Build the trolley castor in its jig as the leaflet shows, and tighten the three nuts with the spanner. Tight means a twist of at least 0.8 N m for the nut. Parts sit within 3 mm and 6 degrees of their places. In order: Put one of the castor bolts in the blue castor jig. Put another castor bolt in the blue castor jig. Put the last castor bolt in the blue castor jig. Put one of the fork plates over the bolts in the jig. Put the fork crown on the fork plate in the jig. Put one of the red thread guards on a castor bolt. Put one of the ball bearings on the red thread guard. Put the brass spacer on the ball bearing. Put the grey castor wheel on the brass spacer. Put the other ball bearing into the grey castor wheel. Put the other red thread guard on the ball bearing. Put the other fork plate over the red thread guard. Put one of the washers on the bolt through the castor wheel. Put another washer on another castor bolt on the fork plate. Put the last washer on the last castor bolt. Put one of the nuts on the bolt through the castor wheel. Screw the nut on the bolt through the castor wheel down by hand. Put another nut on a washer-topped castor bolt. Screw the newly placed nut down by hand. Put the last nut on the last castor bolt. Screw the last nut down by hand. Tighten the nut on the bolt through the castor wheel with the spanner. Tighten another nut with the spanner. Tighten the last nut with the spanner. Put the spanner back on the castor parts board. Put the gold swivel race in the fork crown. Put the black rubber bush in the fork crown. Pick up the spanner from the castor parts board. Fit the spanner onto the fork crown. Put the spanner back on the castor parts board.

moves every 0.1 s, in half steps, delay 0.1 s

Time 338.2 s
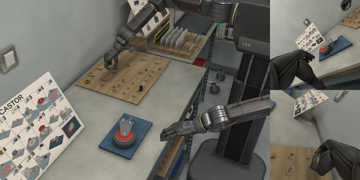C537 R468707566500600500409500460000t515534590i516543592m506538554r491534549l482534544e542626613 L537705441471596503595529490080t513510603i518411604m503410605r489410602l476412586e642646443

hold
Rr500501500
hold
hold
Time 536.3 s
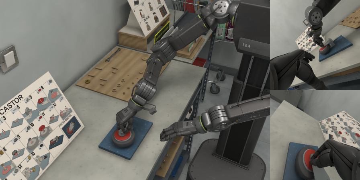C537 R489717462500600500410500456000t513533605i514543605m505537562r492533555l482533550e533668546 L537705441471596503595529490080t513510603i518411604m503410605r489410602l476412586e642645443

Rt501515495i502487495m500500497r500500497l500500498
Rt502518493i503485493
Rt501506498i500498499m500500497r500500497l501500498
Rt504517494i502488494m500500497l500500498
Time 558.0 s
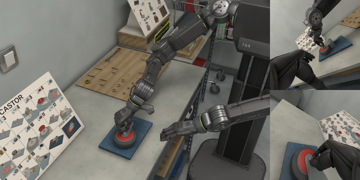C537 R487717463500600500410500456000t511533603i514544604m506538552r492535548l481534543e534668545 L537705441471596503595529490080t513510603i518411604m503410605r489410602l476412586e642645443

R503500500
Rt504505499
Ri502491496
hold
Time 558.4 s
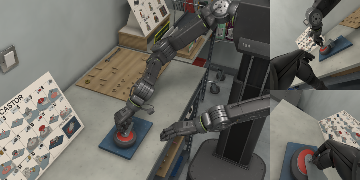C537 R487717463500600500410500456000t509541600i514544604m506538553r491536547l481534543e533668545 L537705441471596503595529490080t513510603i518411604m503410605r489410602l476412586e642645443

Ri502490496
hold
R503498500t506501501i500490496
Rt504494502i499497498m500499503r500499502l501500502
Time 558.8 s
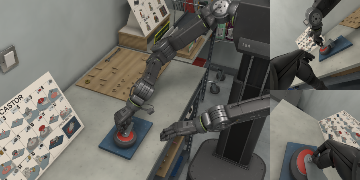C537 R487717463500600500410500456000t509542600i516542604m506538553r491536547l481534543e533667545 L537705441471596503595529490080t513510603i518411604m503410605r489410602l476412586e642645443

Rt504486504i499508501m499500506r500499504l502498505
Rt505484504i498513502m499499508r500497506l501499506
Rt504487504i498512502m500499506r500498506l501499505
Rt504490502i498510502r500500504
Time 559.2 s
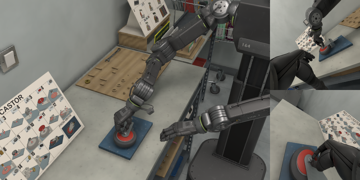C537 R487717463500600500410500456001t510529603i514549604m505537560r492533553l482533549e533667545 L537705441471596503595529490080t513510603i518411604m503410605r489410602l476412586e642645443

Rt502495501i498505501
Rt501498500i499500500
Ri500498500
hold
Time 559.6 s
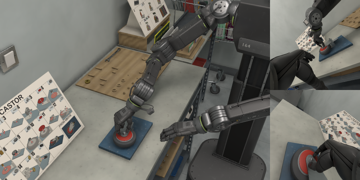C537 R487717463500600500410500456010t513523605i512556606m506536562r491534555l482533550e533667545 L537705441471596503595529490080t513510603i518411604m503410605r489410602l476412586e642645443

hold
hold
hold
Rt500501500
hold
hold
Rt499501500
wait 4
R504496499t499499500i500502499
hold
R506496498t500498500
hold
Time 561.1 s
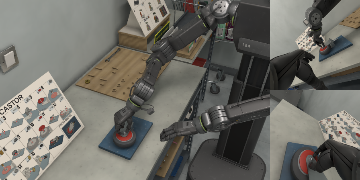C537 R487717463500600500410500456010t512523605i513555605m506536562r491534555l482533550e533667545 L537705441471596503595529490080t513510603i518411604m503410605r489410602l476412586e642645443

hold
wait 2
R503496500
R504496499
hold
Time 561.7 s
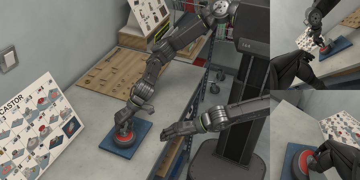C537 R487717462500600500410500456012t512522605i513556605m506536562r491534555l482533550e533667545 L537705441471596503595529490080t513510603i518411604m503410605r489410602l476412586e642645443

hold
hold
R504498502
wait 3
Rt500506500i500497501
hold
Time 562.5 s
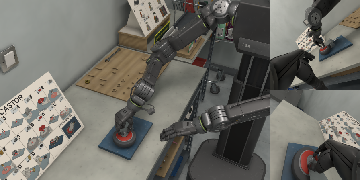C537 R488717462500600500410500456011t512522605i513556605m506536562r491534555l482533550e534668545 L537705441471596503595529490080t513510603i518411604m503410605r489410602l476412586e642645443

Rt500505500i500495500
Rt500505500i501493500
Rt501500500i501494500
Rt501504499i501496499
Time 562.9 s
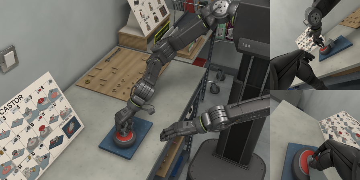C537 R488717462500600500410500456004t512527605i513552606m506536562r491534555l482533550e534668545 L537705441471596503595529490080t513510603i518411604m503410605r489410602l476412586e642645443

Rt501510496i501491496m500500499r500500499l500500498
Rt501515495i502488495m500500497r500500497l501500498
Rt501509497i501493497l501500498
Rt501507498i501495498m500500497r500500498l501500498
